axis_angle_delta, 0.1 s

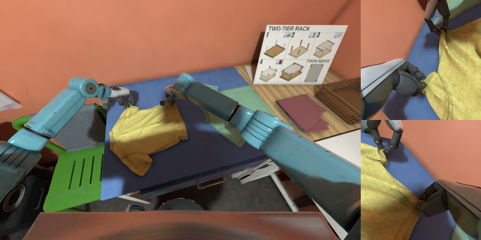R 607 45 817, 2 1 -100, 92 39 2, 0, tips 14 44 122, 22 54 125, 3 54 125. L 596 264 815, 2 -2 -100, -84 54 -2, 0, tips 17 -49 120, 25 -57 125, 4 -52 122. Base. Head 0 55. Camera 155 0 1315, 57 0 -82, 0 -100 0

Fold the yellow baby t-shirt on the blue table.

right position: 0.1 0.1 0.4; thumb: 0.6 2.7 -1.4; index: -0.3 -2.3 -1.1; middle: 0.2 -1.1 -0.5
left position: 0.1 0.1 0.4; rotation: -0.99 -0.12 -0.05 0.3; thumb: 0.2 -2.2 -1.2; index: -0.5 2.1 -1.0; middle: 0.0 0.5 -0.2
head: -0.1 0.0
